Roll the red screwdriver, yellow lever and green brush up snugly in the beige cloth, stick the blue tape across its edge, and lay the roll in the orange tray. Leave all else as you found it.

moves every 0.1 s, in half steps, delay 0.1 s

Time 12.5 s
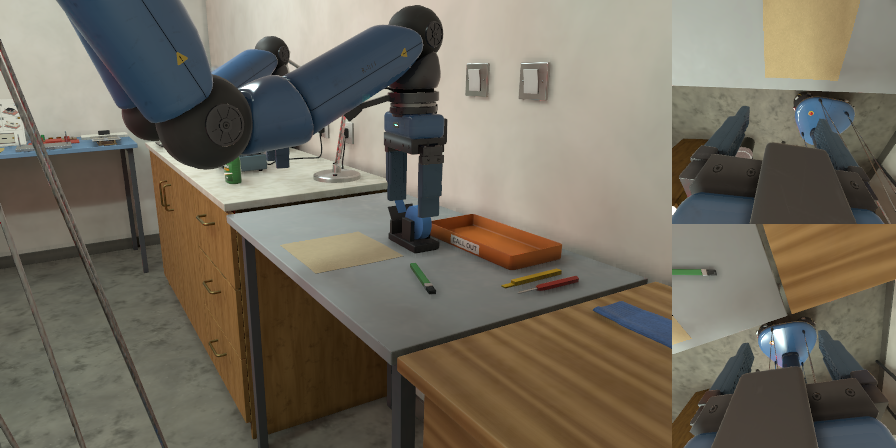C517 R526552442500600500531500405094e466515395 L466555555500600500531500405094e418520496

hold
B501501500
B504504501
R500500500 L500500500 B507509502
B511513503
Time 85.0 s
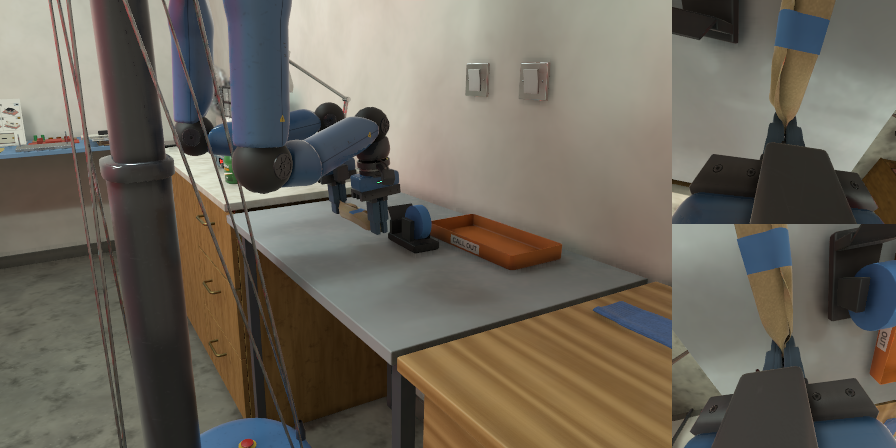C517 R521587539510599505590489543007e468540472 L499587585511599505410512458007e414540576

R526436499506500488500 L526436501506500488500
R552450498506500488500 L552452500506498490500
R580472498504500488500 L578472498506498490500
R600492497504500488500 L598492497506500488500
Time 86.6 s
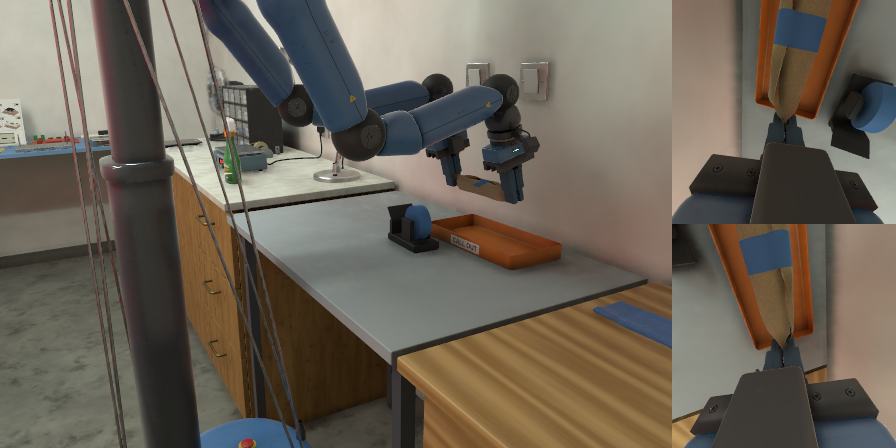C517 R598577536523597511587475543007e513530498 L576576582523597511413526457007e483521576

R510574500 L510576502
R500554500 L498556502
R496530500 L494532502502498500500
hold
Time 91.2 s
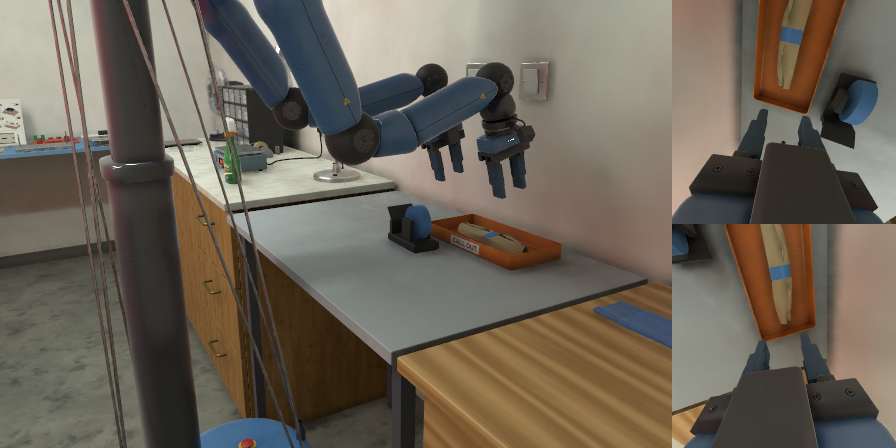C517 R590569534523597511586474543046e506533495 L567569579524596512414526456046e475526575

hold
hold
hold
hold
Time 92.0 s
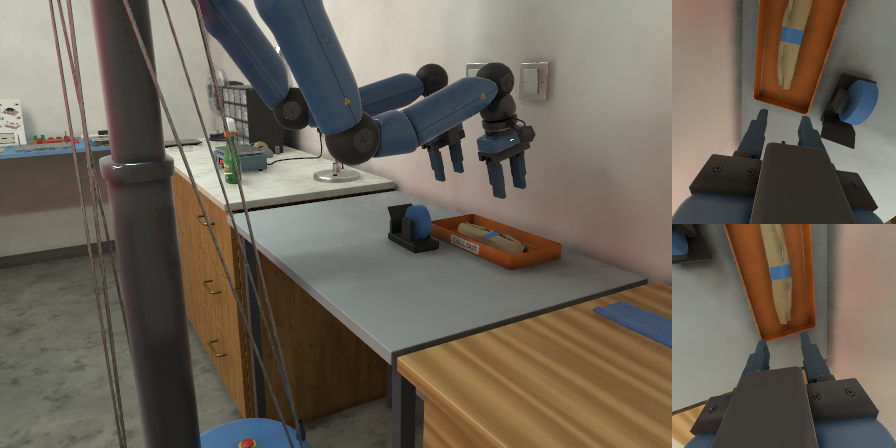C517 R590569534523597511586475543046e506533495 L567569579524596512414526456046e475526575

done
